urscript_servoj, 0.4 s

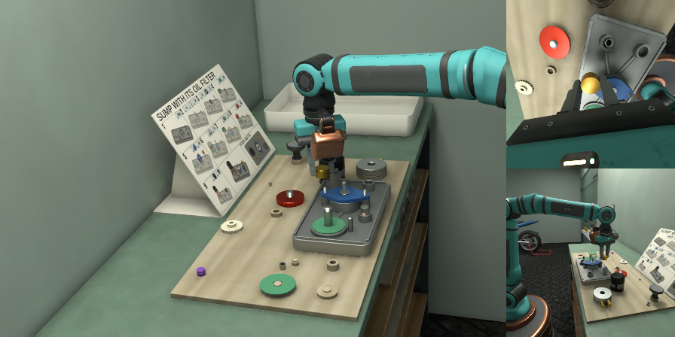R joints 27 4 93 1 83 -138, 629 -285 122, 0 1 -100, -94 -35 -1, 33. Camera 385 1150 788, 25 -88 -41, -97 -23 -10
servoj([0.4687, 0.0632, 1.6309, 0.0105, 1.4453, -2.3999])
rq_move(179)

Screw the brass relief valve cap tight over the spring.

servoj([0.5667, 0.0842, 1.6145, -0.0011, 1.4383, -2.7283])
rq_move(254)
